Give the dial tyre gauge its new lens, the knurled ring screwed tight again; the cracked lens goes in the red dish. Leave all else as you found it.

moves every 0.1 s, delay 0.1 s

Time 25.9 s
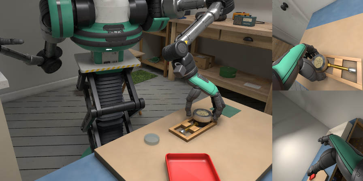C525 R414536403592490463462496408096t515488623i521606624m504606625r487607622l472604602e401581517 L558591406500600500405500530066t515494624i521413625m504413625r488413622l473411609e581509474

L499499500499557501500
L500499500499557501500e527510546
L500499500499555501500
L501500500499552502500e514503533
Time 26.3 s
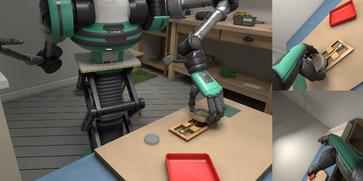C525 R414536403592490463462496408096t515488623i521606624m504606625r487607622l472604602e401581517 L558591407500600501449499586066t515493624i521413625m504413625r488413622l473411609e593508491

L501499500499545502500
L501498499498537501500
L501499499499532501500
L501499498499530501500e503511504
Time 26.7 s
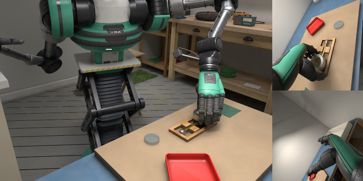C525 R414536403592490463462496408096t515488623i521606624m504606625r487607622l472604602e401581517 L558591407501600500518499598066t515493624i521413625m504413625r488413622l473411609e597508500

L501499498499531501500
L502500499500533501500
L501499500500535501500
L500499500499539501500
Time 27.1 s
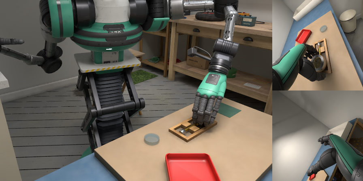C525 R414536403592490463462496408096t515488623i521606624m504606625r487607622l472604602e401581517 L559591406500600501560499580066t515493624i521413625m504413625r488413622l473411609e598514500

L500499499499546501500
L500500499499552501500e486516465
L500500499499556500500
L500500499499558500500
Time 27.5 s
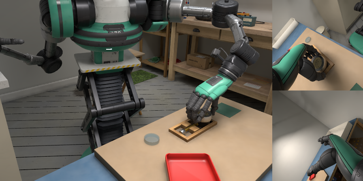C525 R414536403592490463462496408096t515488623i521606624m504606625r487607622l472604602e401581517 L558591407500600500597500525066t515493624i521413625m504413625r488413622l473411609e595523492

L500500499500559500500e464506448
L500500500500558500500
L500499500500558499500
L501501500500552498500e463499466
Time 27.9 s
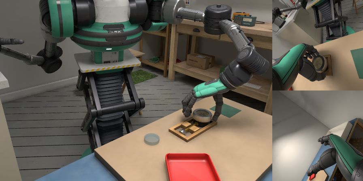C525 R414536403592490463462496408096t515488623i521606624m504606625r487607622l472604602e401581517 L558591406498600499584501445066t515493624i521413625m504413625r488413622l473411609e581526472

L501500499500540498500
L502499500500525498500
hold
L501499500500503499500
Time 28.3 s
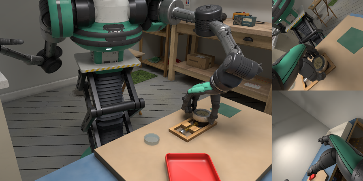C525 R414536403592490463462496408096t515488623i521606624m504606625r487607622l472604602e401581517 L558591406498600500549501413066t515493624i521413625m504413625r488413622l473411609e570526463

hold
hold
L500500500t500494500i500505500m500505500r500505500l500503500
L500500500500499499500t500488500i500511500m500511500r500510500l500509500
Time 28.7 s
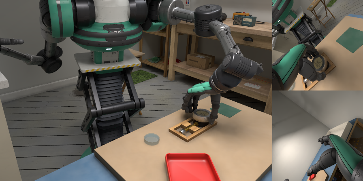C525 R414536403592490463462496408096t515488623i521606624m504606625r487607622l472604602e401581517 L558590406499600500546500411065t515493624i521413625m504413625r488413622l473411609e569526462

Lt500494500i500502500m500501500r500506500l500505500
Lt501484499i500506500m500502500r500503500l499503499
Lt502471495i500512499m501504499
L500500501500497500500t503463491i499517498m501508498
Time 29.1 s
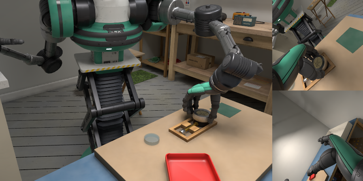C525 R414536403592490463462496408096t515488623i521606624m504606625r487607622l472604602e401581517 L558591406500600500547500412053t515487624i521419625m504419625r488420622l473419610e569526462

L499500502500488500500i499517497
L499500502501476500500t504462489i499522496m500511498r500505500l500504500
L499500502501461500500e524500520
L499499502500449500500
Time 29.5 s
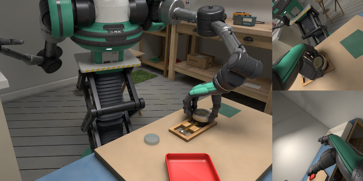C525 R414536403592490463462496408096t515488623i521606624m504606625r487607622l472604602e401581517 L559591406500600500561500421051t514485624i521419625m504419625r488421622l472420610e572526464

L499499502500443500500t505464490i499520496e541497543
L498499502500442501500t505467491i499519497m500510498
L498499502500442501500t504469492i499518497m500509498e535493551
L498500502500442501500t504472494i499516498m500508499
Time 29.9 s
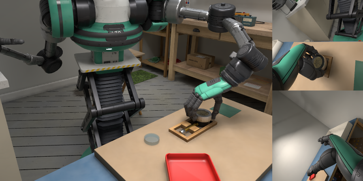C525 R414536403592490463462496408096t515488623i521606624m504606625r487607622l472604602e401581517 L559591406501600500599499486051t514485624i521419625m504420625r488425622l472423610e587525479

L498500502500443501500t504473494e522487546
L498500501500445501500t504474495i500515498m501507499e514478536
L498500501500453500500t504475495
L498500501500462500500
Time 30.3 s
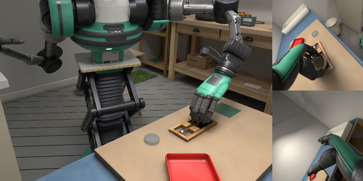C525 R414536403592490463462496408096t515488623i521606624m504606625r487607622l472604602e401581517 L559591406501600500573499568051t514485624i521419625m503419625r488425622l472423610e597519497

L498501501500467500500t504474495
L498501502500468500500t504471493i499517497m500509498e499483504
L498501502500468500500t504470492i499518497e500496503
L498501501501467500500t505469492i499519497e502511502
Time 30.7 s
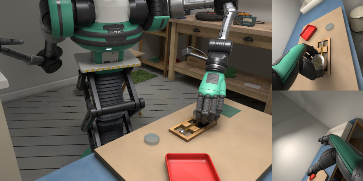C525 R414536403592490463462496408096t515488623i521606624m504606625r487607622l472604602e401581517 L559590406500600500539500592051t514485624i521419625m504419625r488425622l472423610e598511501

L499500501501466500500t506467491i500521497m501511498
L500500501500460500500
L499501500500453499500t504468491
L499501500501447499500t503469492
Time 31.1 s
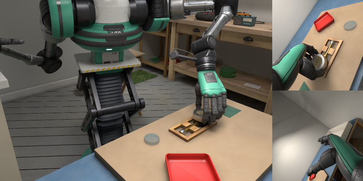C525 R414536403592490463462496408096t515488623i521606624m504606625r487607622l472604602e401581517 L559590406499600500481500598050t516483624i522418625m504419625r488425622l472423610e598514501

L500501500501444499500
L500501500501443499500t502471493i499520497m500510498e478503455
L501501500501442499500
L501500500501442499500t502472493e472508457
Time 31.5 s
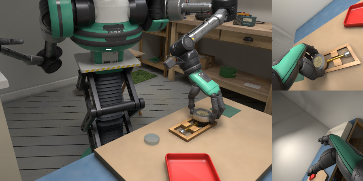C525 R414536403592490463462496408096t515488623i521606624m504606625r487607622l472604602e401581517 L558590406499600499417500556051t516484624i522418625m504419625r488425622l472423610e592516486

L502501500501442499500i499518497
L502501500502442500500t501473494m501508499e471512466
L502501501502443500500e470500470
L501501502501451499500i498516498e472489475
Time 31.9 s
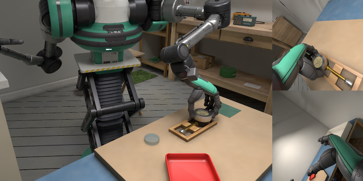C525 R414536403592490463462496408096t515488623i521606624m504606625r487607622l472604602e401581517 L558590406499600500403499476051t516485624i522419625m504420625r488425622l472423610e580521471

L501500502501463499500e478488482
L502500502501478500500t501472494i499515498m500506499
Li499515498e495496496
L501501502500498500500
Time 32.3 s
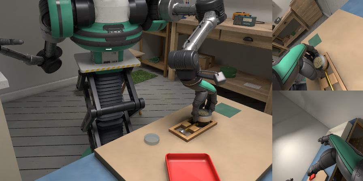C525 R414536403592490463462496408096t515488623i521606624m504606625r487607622l472604602e401581517 L558590406500600500423500436051t516486624i522420625m504420625r488425622l472423610e571517463

hold
Lt501473494i499514498
Lt500487498i499507499m500503499
Lt500501500i500500501m500499500
Li500499500r500499500l500499500
L501500502500501500500t500501500i500498500m500498500r500498500l500498500
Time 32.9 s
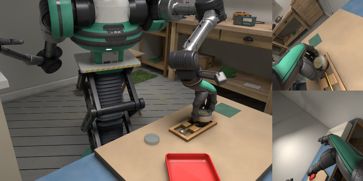C525 R414536403592490463462496408096t515488623i521606624m504606625r487607622l472604602e401581517 L558590406500600500423500436053t516487624i521419625m504420625r488425622l472423610e570516463

L501500501500506500500t500501500i500497500m500497500r500497500l500497500
L501500500500515500500t500501500i500496500m500496500r500496500l500496500
L500500500500529500500t499506500i500494500m500494500r500489500l501493500
L500500501500544500500i500496500m500496500l501494500e516484516
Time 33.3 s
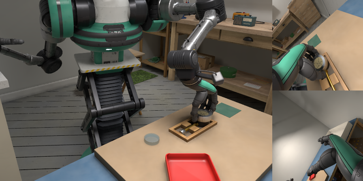C525 R414536403592490463462496408096t515488623i521606624m504606625r487607622l472604602e401581517 L558591406500600500418500443059t516491624i521416626m504417625r488422622l472420610e571516464

L500499501500554501500t499503500i500499500
L500499501499557501500t499499500l500497500e525482529
L500500500499558501500
L500500500499558501500e528489539
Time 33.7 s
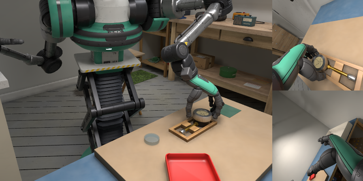C525 R414536403592490463462496408096t515488623i521606624m504606625r487607622l472604602e401581517 L559591406500600500401500511067t515495624i521413625m504413625r488413622l473413610e580509473

L499500500499558501500l500499500
L499499500499557501500e528507546
L500499500499555501500
L500499500499553501500
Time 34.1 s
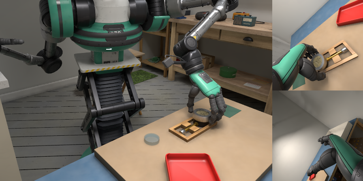C525 R414536403592490463462496408096t515488623i521606624m504606625r487607622l472604602e401581517 L558591406500600501434499575066t515494625i521413625m504413625r488413622l473411609e592508489

Re500500499 L500499500499548501500e509499525
L501499499499540501500
L501499499499534502500
L502499499499531502500
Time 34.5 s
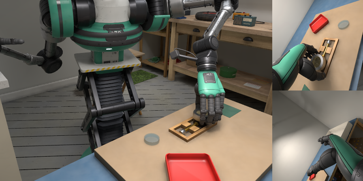C525 R414536403592490463462496408096t515488623i521606624m504606625r487607622l472604602e401581517 L558591407501600501508499600066t515494625i521413625m504413625r488413622l473411609e597508500

L502499498499531501500e504520503
L502499499499532501500
L501499500499534501500
L501499499499537501500
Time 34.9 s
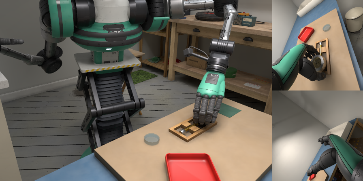C525 R414536403592490463462496408096t515488623i521606624m504606625r487607622l472604602e401581517 L558591406500600501546499589066t515494625i521413625m504413625r488413622l473411609e598514501

L500500499500543500500
L500499499499550500500e488515468
L500499499499555501500
L500500499499557501500
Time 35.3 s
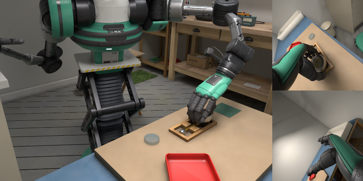C525 R414536403592490463462496408096t515488623i521606624m504606625r487607622l472604602e401581517 L558591407500600500586499550066t515494625i521413625m504413625r488413622l473411609e595522493

L500501500500558500500e468507449
L500500499500558499500
L500499499500558499500
L500500500500556499500e460500461
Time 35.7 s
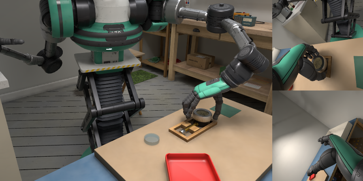C525 R414536403592490463462496408096t515488623i521606624m504606625r487607622l472604602e401581517 L558591406499600499596501472066t515494625i521413625m504413625r488413622l473411609e583526474

L501500500500545499500
L501499499500531498500
L501500500500516498500
hold
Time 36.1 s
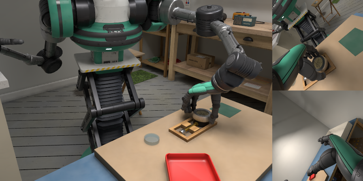C525 R414536403592490463462496408096t515488623i521606624m504606625r487607622l472604602e401581517 L558590406498600500551501414066t515494625i521413625m504413625r488413622l473411609e570526463

hold
hold
Lt500498500i500503500m500503500r500502500l500501500
Lt500492500i500508500m500508500r500508500l500507500
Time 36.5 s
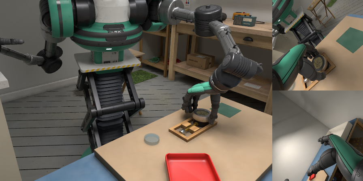C525 R414536403592490463462496408096t515488623i521606624m504606625r487607622l472604602e401581517 L558590406499600500547500412066t515494625i521413625m504413625r488413622l473411609e569526462

Lt500489500i500511500m500511500r500511500l500510500
L501500500500499500500i499504500m500502500r500506500l499505499
Lt501479497i499508499m500502499r500502500l499501499
L500500501500497500500t503466492i499516497m501506498
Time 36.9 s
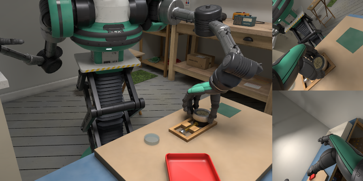C525 R414536403592490463462496408096t515488623i521606624m504606625r487607622l472604602e401581517 L558590406500600500547500412053t515488625i521419626m504420625r488422622l472420609e569526462

L499499501500488500500t504465491i500518497m501508498
L499499501501476500500t504463490i499522496m501512498r500502500l500502500
L499499502501461500500r500504500l500504500e524499520
L499499502500449500500m500512498
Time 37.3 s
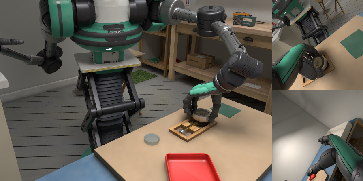C525 R414536403592490463462496408096t515488623i521606624m504606625r487607622l472604602e401581517 L559591406500600500567500426050t514485624i522420625m504420625r488423622l472421609e572527464

L499499502500443500500t504466491i499520496m500511498e541496542
L499499502500442500500t504469492i499518497m500510498
L499499501500442501500t504472493i499517497m500509498e534493549
L499499501500442501500t504474495i499516498
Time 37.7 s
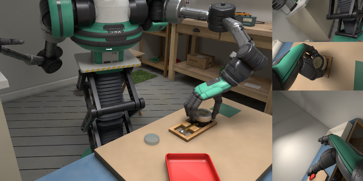C525 R414536403592490463462496408096t515488623i521606624m504606625r487607622l472604602e401581517 L559591406501600500600499496050t514486624i521420625m503420625r488426622l472424609e587525479

L499499501500443501500t503475495i500515498m501508499
L499500501500445500500t503476496e515480537
L499500501500453500500t503477496
L498500502500462500500e503475515
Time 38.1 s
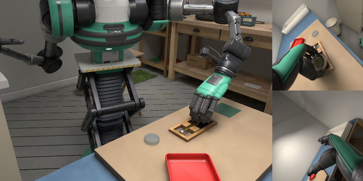C525 R414536403592490463462496408096t515488623i521606624m504606625r487607622l472604602e401581517 L559590406501600500573499568051t514486624i522420626m504420625r488426622l472424609e597520497

L498500502500467500500t503476495
L499500502501468500500t504473494i499516497m500509498e499483504
L499501502501468500500t505472494i498517497m500510498e500495503
L499501502501467500500t505470493i498519497e502509503
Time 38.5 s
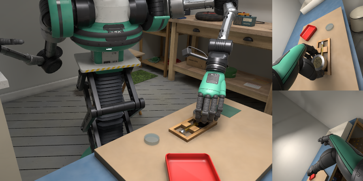C525 R414536403592490463462496408096t515488623i521606624m504606625r487607622l472604602e401581517 L559590406500600500534500594051t514485624i522419625m504420625r488426622l472424609e598511501

L499500501500466499500t505470493m501511498e502514500
L499500501501460499500
L499500501501453499500i500520497
L500500501501447499500e489501469
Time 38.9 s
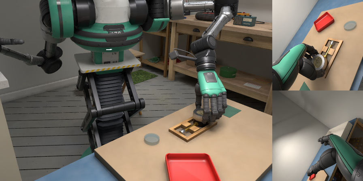C525 R414536403592490463462496408096t515488623i521606624m504606625r487607622l472604602e401582516 L559590406500600500481500598050t516485624i521419625m504420625r488426622l472424609e598515501

L500500501501444499500
L500501501501443499500t502471493e478502455
L500501501501442499500
L500500501501442499500t501472494i498519497m500510498e472508457
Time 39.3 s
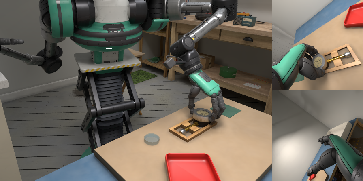C525 R414536403592490463462496408096t515488623i521606624m504606625r487607622l472604602e401581517 L558590406499600500423500564050t517485624i522419626m504420625r488426622l472424609e591516486

L501500500501442500500
L501500500501443500500e472513467
L501501501502443500500t500473494i499517497m500509498e471505470
L501501502502452499500m501508498e473495475
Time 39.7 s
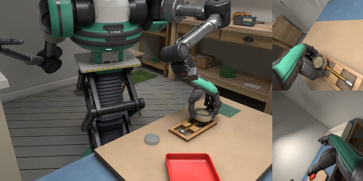C525 R414536403592490463462496408096t515488623i521606624m504606625r487607622l472604602e401581517 L558590406499600499401499486050t517486625i521420625m504421625r488426622l472424609e580520471

L501500501501464499500e479489483
L501498501500479500500t499473494i499515498m501507499e487489490
L501495501500491500500
L501490502e498487500
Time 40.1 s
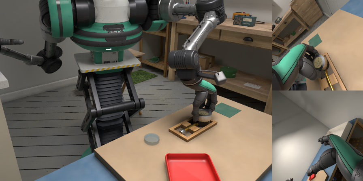C525 R414536403592490463462496408096t515488623i521606624m504606625r487607622l472604602e401581517 L558590406500600500423500436051t516486624i521420625m504421625r488426622l472424609e571517464

L501486501e498480502
L500484500e498483501
L500485500e499489501
L500490500t503473494i499517497m500509498
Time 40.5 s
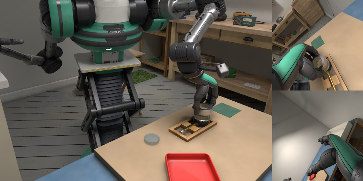C525 R414536403592490463462496408096t515488623i521606624m504606625r487607622l472604602e401581517 L558584407500600500424500435051t514486624i521420625m504420625r488426622l472424609e570511464

hold
L500499500
hold
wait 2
L509497508500504500500
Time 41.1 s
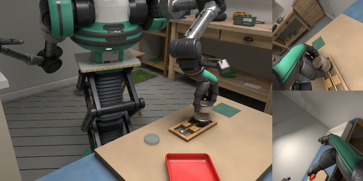C525 R414536403592490463462496408096t515488623i521606624m504606625r487607622l472604602e401581517 L558582406500600500424500435051t514486624i521420625m504420625r488426622l472424609e570510464

L520494517500508500500
L531496526500513501500
L537501531500516501500e533489537
L538508532500517500500e531491540
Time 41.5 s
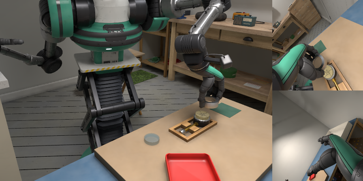C525 R414536403592490463462496408096t515488623i521606624m504606625r487607622l472604602e401581517 L566581412500600500417500444051t514486624i521420625m504420625r488426622l472424609e578507471

L535513530500516500500t504473495
L529516525500513500500
L524520521500510500500
L516521514500508500500
